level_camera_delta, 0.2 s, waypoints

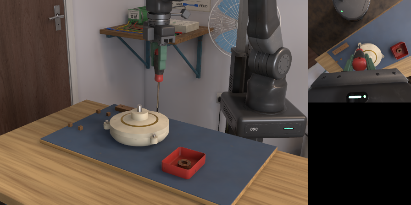R 15 311 1139, 0 100 1, 49 0 -87, 31. Camera 529, 0 36 93, 100 -1 0

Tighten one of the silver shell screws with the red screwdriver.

R500503500500557500490
